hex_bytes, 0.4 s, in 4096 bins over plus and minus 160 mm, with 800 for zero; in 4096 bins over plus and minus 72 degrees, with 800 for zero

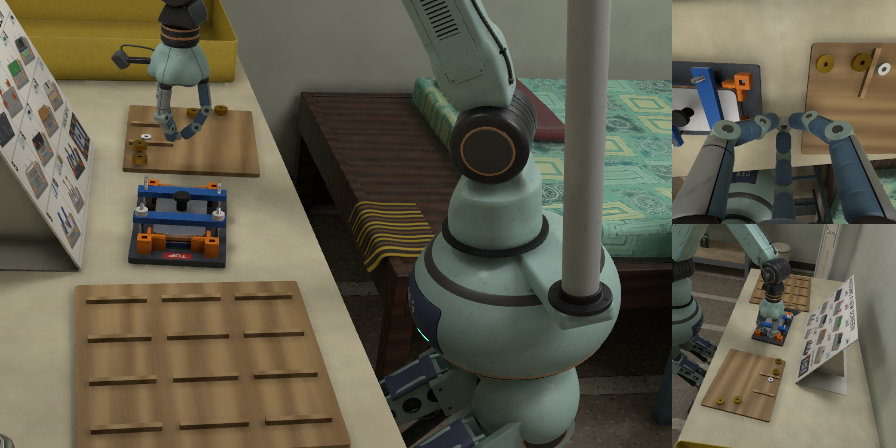R -179 736 1640, 0 100 2, 39 -1 92, 14, tips 0 -15 146, 13 7 146, -13 7 146. Base. Camera 837, 5 47 88, 99 -11 0

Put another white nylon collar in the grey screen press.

76236082F800800800FFF800800800800800800800800800800800800
